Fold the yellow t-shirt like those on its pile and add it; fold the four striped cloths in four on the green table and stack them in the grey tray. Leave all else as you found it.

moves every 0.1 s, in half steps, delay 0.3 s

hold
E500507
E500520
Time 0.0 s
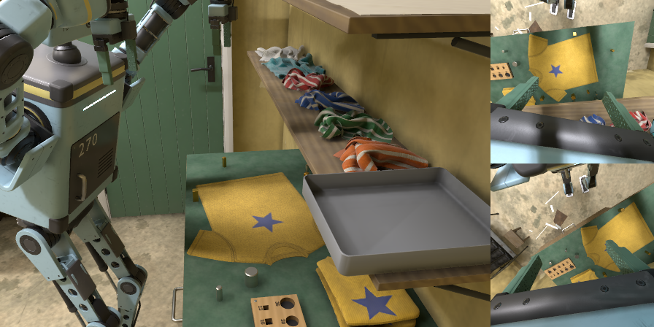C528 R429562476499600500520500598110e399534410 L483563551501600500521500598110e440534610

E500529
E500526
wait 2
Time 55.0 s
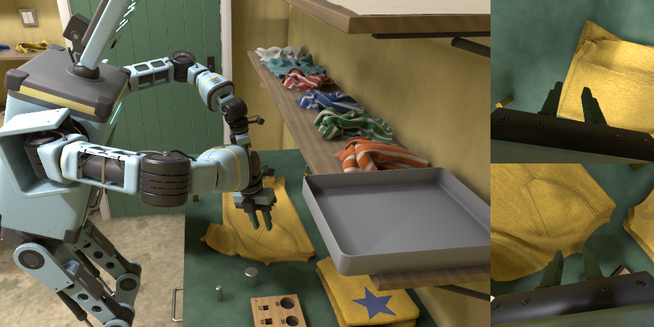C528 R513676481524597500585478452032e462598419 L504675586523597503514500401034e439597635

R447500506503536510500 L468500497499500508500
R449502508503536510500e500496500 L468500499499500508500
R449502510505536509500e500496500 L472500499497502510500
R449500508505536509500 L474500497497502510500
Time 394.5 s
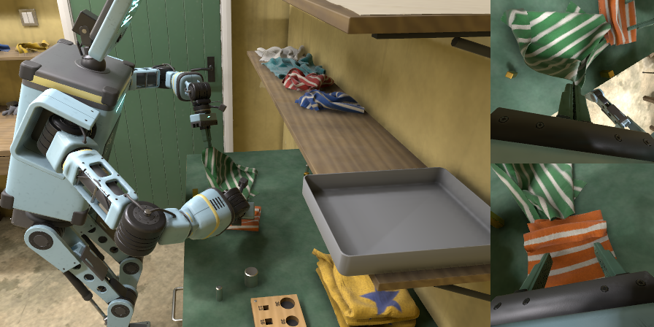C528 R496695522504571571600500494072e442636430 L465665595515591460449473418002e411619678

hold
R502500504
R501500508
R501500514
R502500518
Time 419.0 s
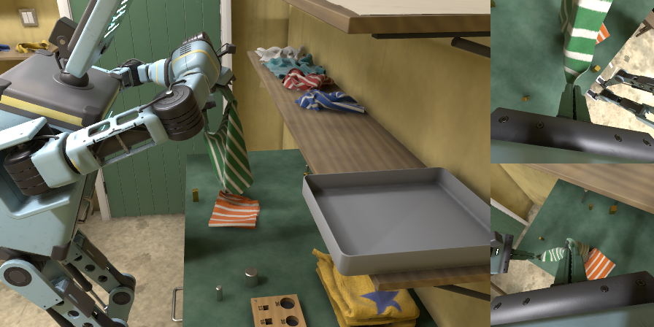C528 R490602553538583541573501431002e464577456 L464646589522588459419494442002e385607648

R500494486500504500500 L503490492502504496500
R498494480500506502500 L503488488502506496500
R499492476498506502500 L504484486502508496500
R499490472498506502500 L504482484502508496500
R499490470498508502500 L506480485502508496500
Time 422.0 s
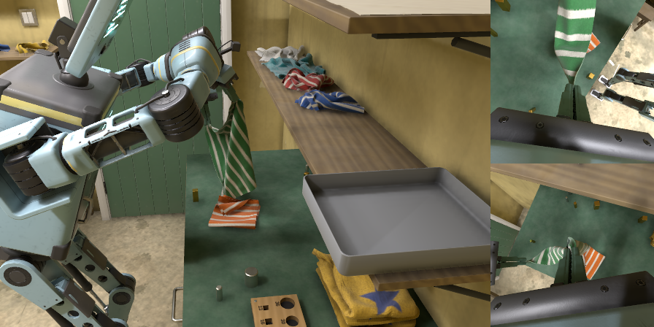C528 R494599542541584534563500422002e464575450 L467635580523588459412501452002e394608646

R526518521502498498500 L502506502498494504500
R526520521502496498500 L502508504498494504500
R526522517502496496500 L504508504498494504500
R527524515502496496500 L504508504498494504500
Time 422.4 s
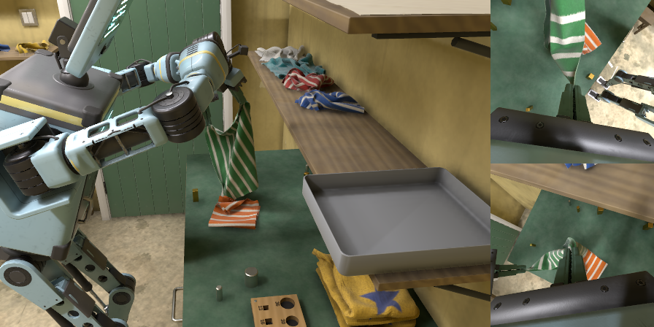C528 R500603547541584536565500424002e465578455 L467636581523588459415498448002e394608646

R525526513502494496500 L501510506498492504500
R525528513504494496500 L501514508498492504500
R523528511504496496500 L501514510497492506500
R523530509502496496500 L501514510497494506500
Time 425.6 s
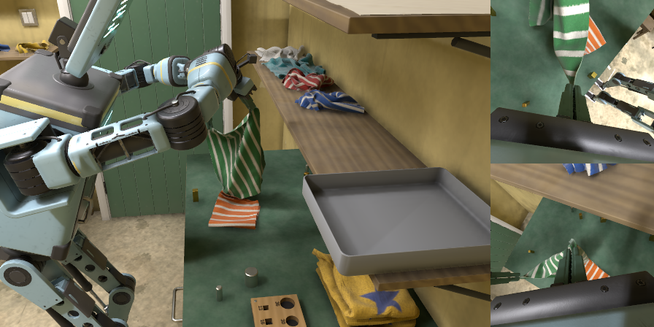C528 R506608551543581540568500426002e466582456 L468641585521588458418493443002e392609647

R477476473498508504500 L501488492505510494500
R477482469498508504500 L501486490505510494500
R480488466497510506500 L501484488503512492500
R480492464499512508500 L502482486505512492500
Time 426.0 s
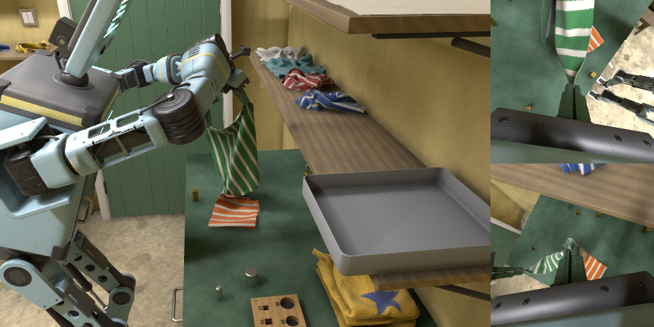C528 R501602546543583536564500423002e465578453 L468638583523588459415498448002e392608647

R482498462505514511500 L502482484507512493500
R486502460509516511500 L502482482507512493500
R488502458509518511500 L502482480505510494500
R488502458509516511500 L504484478505508494500
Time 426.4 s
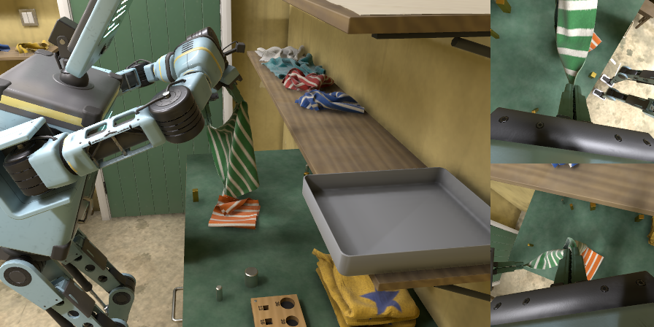C528 R496598539542585532558501419002e465575448 L468635581524588460411504455002e395608646

R490502459509514511500 L505484476507508495500e525490493
R492504459509514511500 L503484476507510495500
R494504459507514511500e498504460 L503482476505508494500
R496506461507514509500e496502459 L503484476504508496500
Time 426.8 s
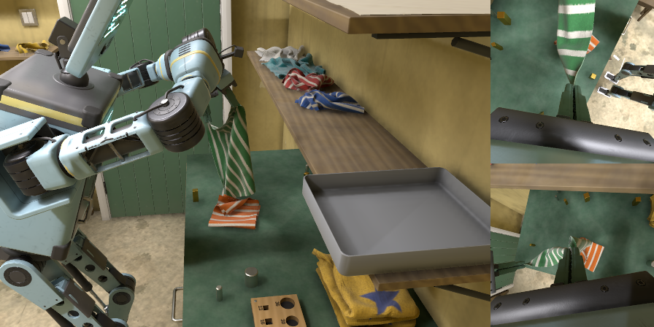C528 R493599530540586533547511413002e466576439 L468631577525589462408510463002e399608645

R496504465505512509500 L502486478504508496500
R497502470505508507500 L504488482502506496500
R498506478504506504500 L502494486502504498500
R500504486502504504500 L501496490502502498500
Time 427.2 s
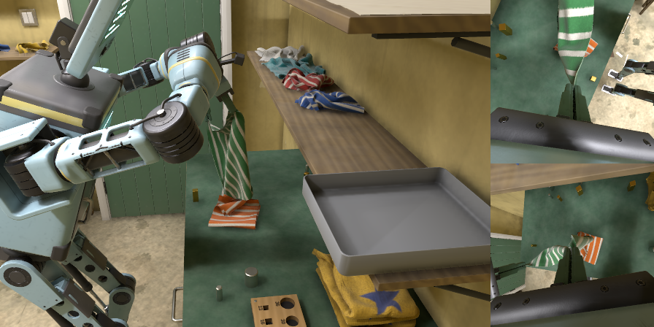C528 R492600521537587534536520409002e465578430 L469627571526590464406515469002e405606643

hold
R500500498
hold
R500500500502502500500 L500498500
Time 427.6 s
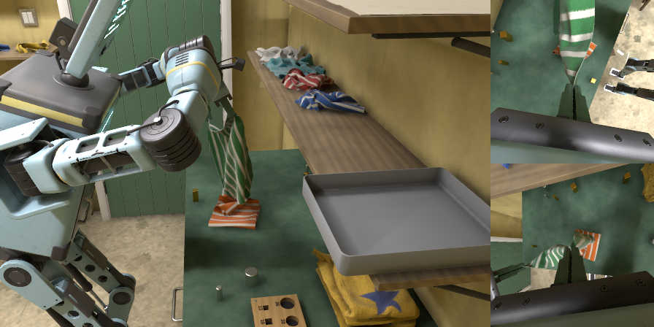C528 R491600516535587534531524408002e465579425 L469626568527590465405517472002e408606641

hold
R500500500500500500500
hold
hold
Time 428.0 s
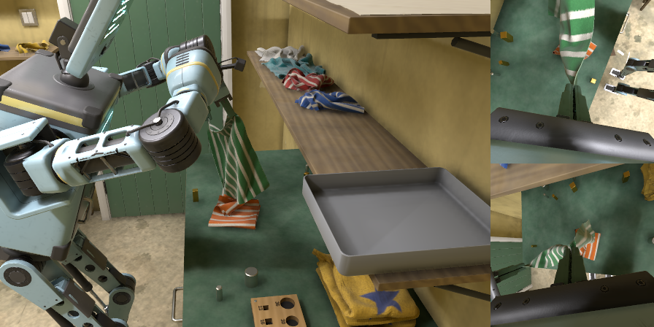C528 R491601515535587535530524408002e465580425 L469625568527590465405517472002e408606641

hold
hold
hold
hold
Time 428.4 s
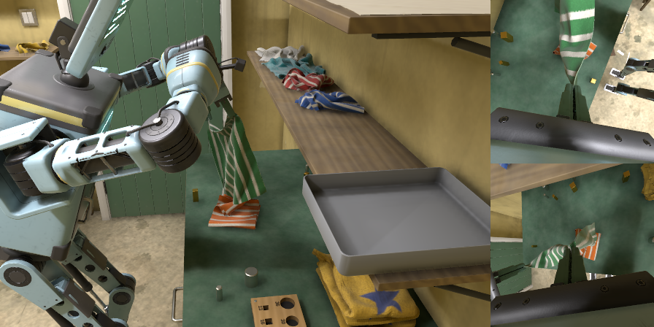C528 R491601515535587534530524408002e465580425 L469625568527590465405517472002e408605641

hold
hold
hold
R498500496 L500500498
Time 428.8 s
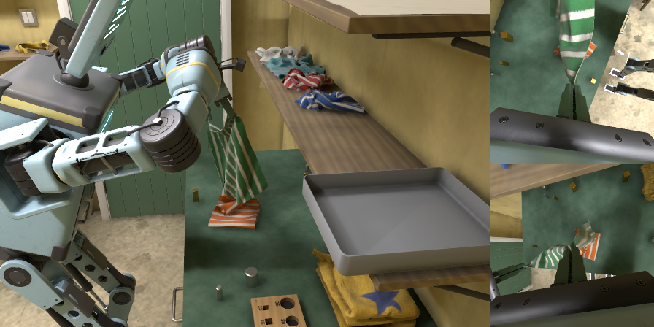C528 R491601515535587534530524408002e465580425 L469625568527590465405517472002e408605641

R497502490500502500500 L501498494502502498500
R494504483502504502500 L503496490502504498500
R492506479502506502500 L503496488502506498500
R490506477500506504500 L504496486504506496500
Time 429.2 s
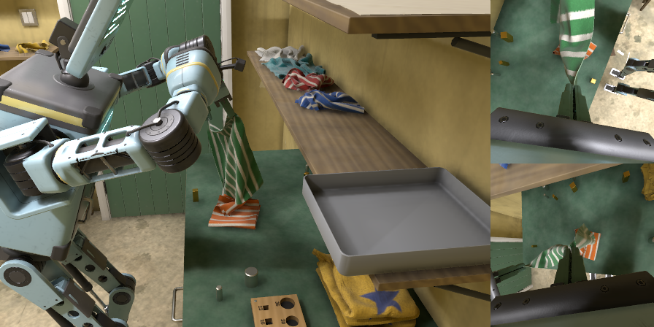C528 R491601515535587534531524408002e465580424 L469625568527590465405517472002e408605641

R487508472500506504500 L504496484505506494500
R485508470502508504500 L502494484505508494500
R485508470502508504500 L502494484504508496500
R483508472500508504500 L504494482504508496500
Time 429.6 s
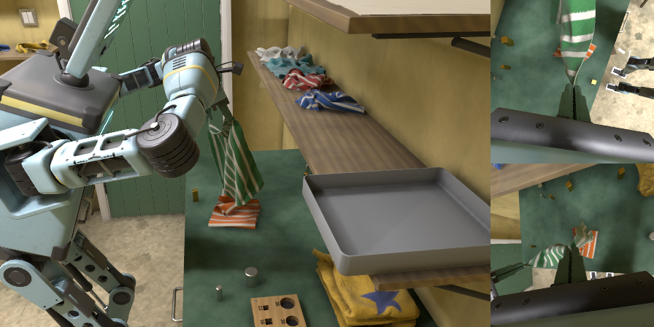C528 R490602511535588534527525407002e464580421 L470624565527590466405520476002e411605640

R481510474500508504500 L504494484504508496500
R481512476502508504500 L502494486505508494500
R479512476502508504500 L501496488505508494500
R476512477500508504500 L501498488504508496500
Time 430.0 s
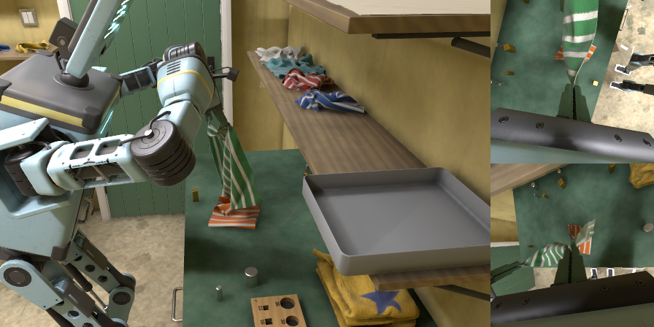C528 R486604505534588532521526406002e463582415 L471623562528590468404523482002e415605638

R476512479500508504500 L501498488504506498500
R476512479500506504500 L501496488504506498500
R476512479500504504500 L499496488504506498500
R474512481500504504500 L497498490502506496500
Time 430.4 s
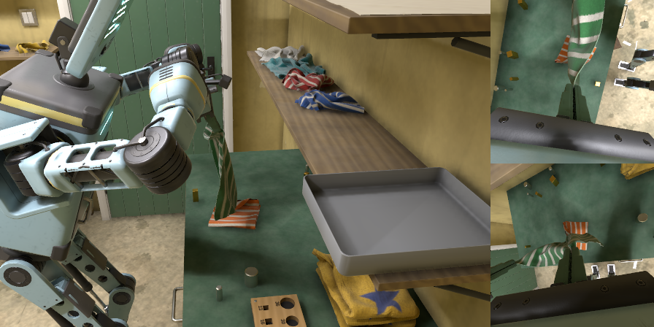C528 R481606499534589531514527405002e461583410 L471622559529591469404527489002e418604636

R474512483500506504500 L497498492502506496500
R473510485500506504500 L497498494502506498500
R471510487500504504500 L497498492504506498500
R471512487500504504500 L495498491504506498500
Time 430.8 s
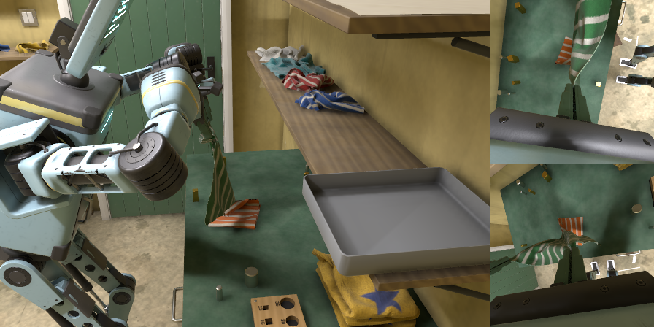C528 R476609495533590529510528404002e460584406 L471622556529591470404529494002e421603634

R471512487500504504500 L495498493502506498500
R475510489500504504500 L496500496502506498500
R479508492500504502500 L496500496
R485508494 L496500498502502500500
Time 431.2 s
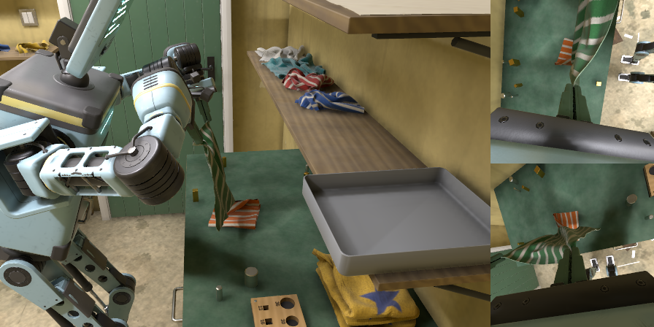C528 R470611492532591528505527404002e459584403 L470621554529591472405530499002e422603633

R490504497500502502500
R494502499 L500500500500502500500
hold
hold
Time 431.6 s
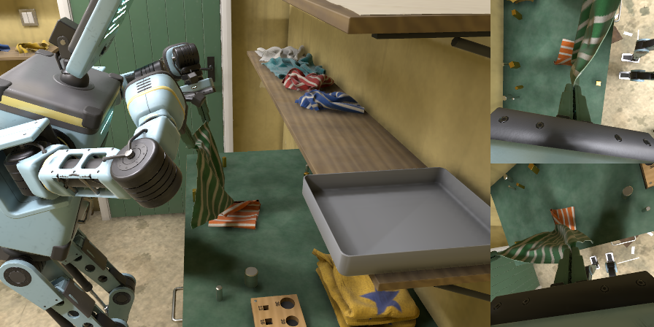C528 R465613490531591527503527404002e458585402 L469621554529591472405531502002e423603633

hold
hold
hold
hold
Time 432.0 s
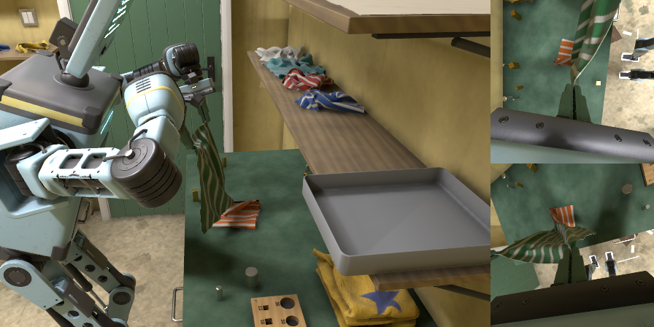C528 R464613490530592527502527404002e458585402 L469621554529591472405531503002e423603633

hold
hold
hold
hold
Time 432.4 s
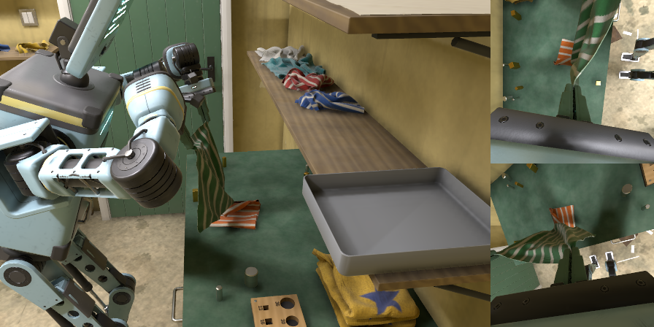C528 R464613490530592527502527404002e458585402 L469621554529591472405531503002e423603633

hold
R498500502 L498502502
R496500504 L498504504
R495500508500502500500 L497508508
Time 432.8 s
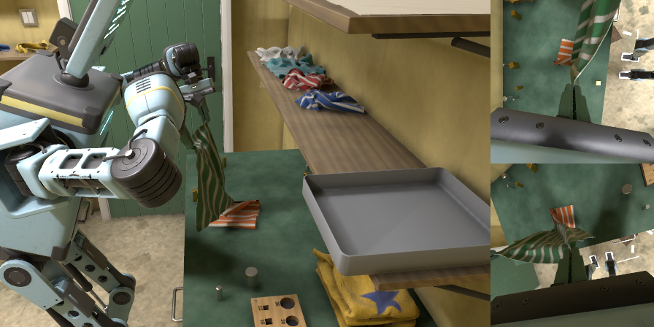C528 R464613490530592527502527404002e458585402 L469621554529591472405531503002e423603633

R493502511500502502500e503490510 L495512511
R491502513500502504500 L493514513
R488500515502504504500 L492516515498500502500
R488502515 L492516517
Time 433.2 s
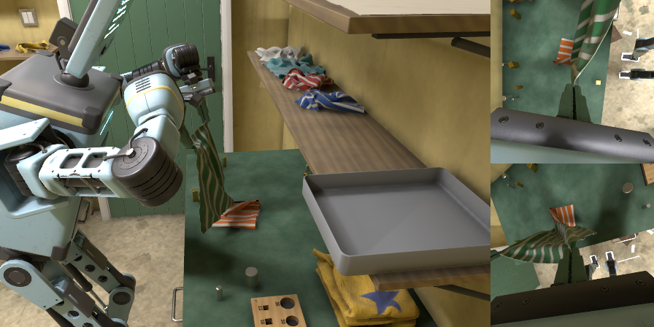C528 R464613491530591527502527404002e458584403 L469622554529591472405531502002e422603633

R486502517500504502500 L492516517
R486502517500504502500 L492516517
R488500517500504504500 L490518517500502502500
R488502515 L490518517
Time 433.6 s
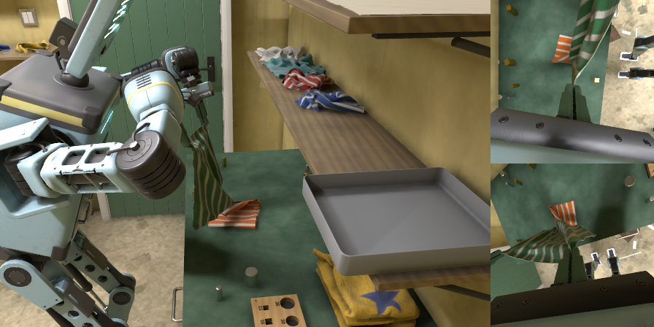C528 R461614494529592526499528404002e460582406 L467626558528591471405530502002e417605636

R488502515500502504500 L492516517
R489502513 L494514513498500500500
R493500511502502502500 L495512511
R495500510 L495508510
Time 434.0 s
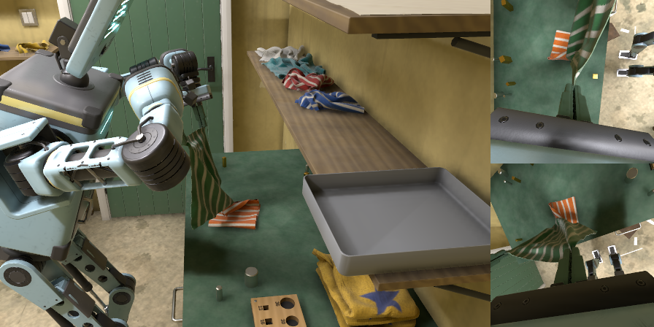C528 R459614497528593525496527404002e461581410 L465629562527592470404529503002e412607639

R495500506500502502500 L497506506
hold
hold
L500500500
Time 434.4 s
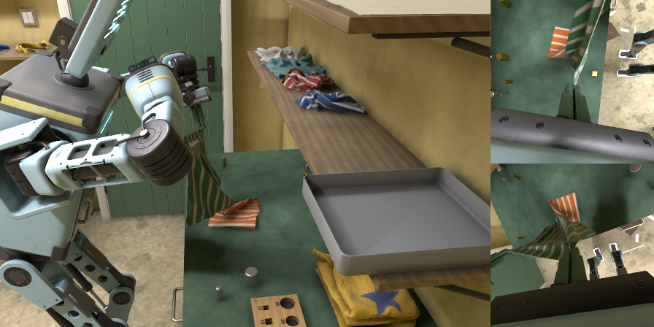C528 R457614500526593526494528404002e462580413 L464632564527591470404529502002e408608641

R500500500
hold
hold
hold
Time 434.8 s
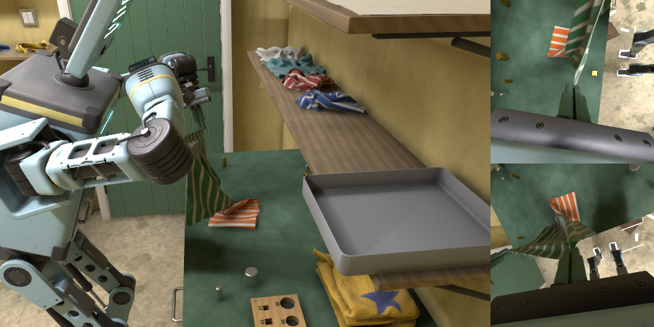C528 R456614500526593525494527404002e462580414 L464632565527591470404529502002e408608641

hold
hold
hold
hold
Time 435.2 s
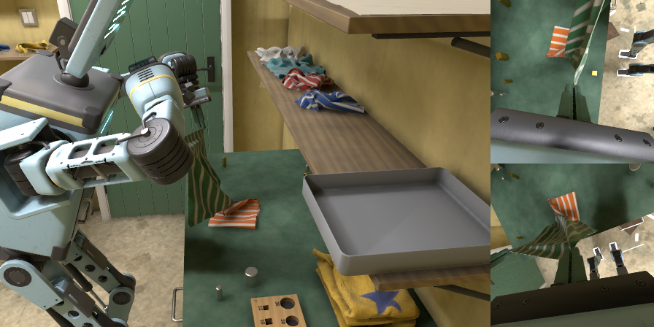C528 R456614500526593525494527404002e462580414 L464632565527591470404529502002e408608641

hold
R500502502 L500502502
R500506504 L498504504
R497508506 L497508508500500502500
R495510508 L497510510
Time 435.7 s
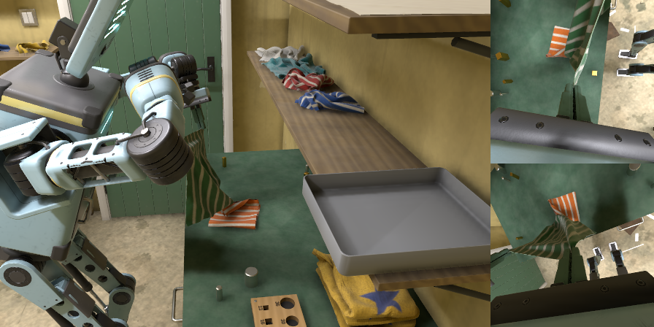C528 R456614500526593525494527404002e462580414 L464632565527591470404529502002e408608641

R495514511 L497512512
R494516513 L494514513
R496516514 L494514513
R497516512 L494514513
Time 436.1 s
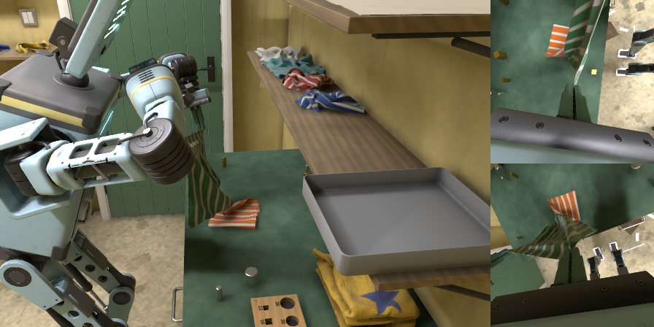C528 R456616501526593525494527404002e463581415 L463634566527591469404529502002e406608642

R495516511 L494516513
R494516513 L494516513
R495514511 L497512512
R497510510 L497510510
